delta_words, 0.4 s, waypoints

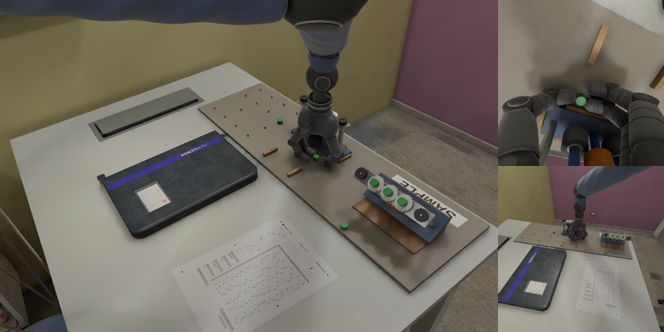R 141 691 819, -2 100 1, -79 -2 62, 15, tips 0 -20 158, 15 18 160, -15 18 160. Base. Camera 705, -4 65 76, 100 7 0

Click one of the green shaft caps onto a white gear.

R left 2 down 1 ccw 1 close 6t500499500i500494500m500499500 B500500500
